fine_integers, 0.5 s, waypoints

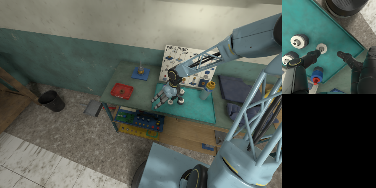R 536 223 54, 0 0 -100, -69 73 0, 52, tips 0 -39 176, 30 123 159, 0 36 178, -30 118 163. Camera 8 231 792, 55 22 -81, 37 -93 0
53627,22343,5431,-11646,29176,-10,5226,0,-3926,17605,3034,12274,15881,0,3630,17791,-3034,11835,16251

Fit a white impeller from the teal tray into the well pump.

55694,20234,5054,-17080,26380,-11,5226,0,-3885,17599,3034,12548,15693,0,3667,17798,-3034,12435,15651
